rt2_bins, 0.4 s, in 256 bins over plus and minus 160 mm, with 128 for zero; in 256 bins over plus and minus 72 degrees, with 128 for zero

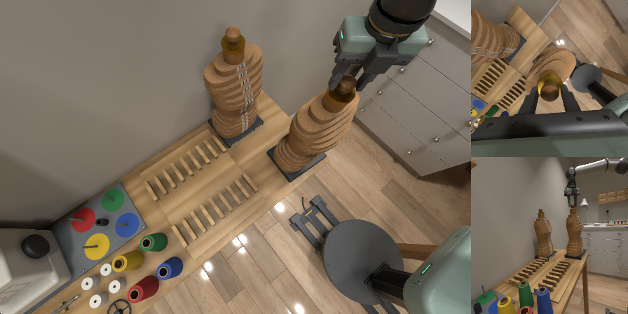R 596 114 405, 0 0 -100, -66 -75 0, 42. Base. Camera 505 450 756, 28 -19 -94, -61 -79 -2

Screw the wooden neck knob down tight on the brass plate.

0 128 128 128 128 128 117 195 128 128 128
